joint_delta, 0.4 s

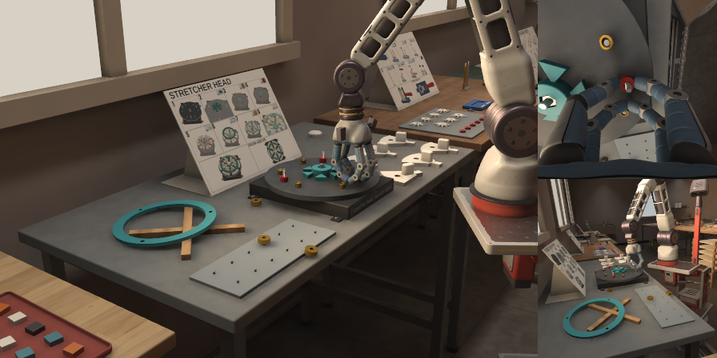R joints 4 14 132 6 38 -147, 667 -11 70, -6 6 -100, -75 66 9, 15, tips 18 -16 146, 18 16 146, -18 6 143, -18 -7 143. Torso joints 373. Base. Camera 771 1427 584, 7 -94 -34, -100 -7 -2

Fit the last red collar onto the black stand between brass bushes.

R501506503501491498485t500510496i500487495m500495498r500504498 B500500500
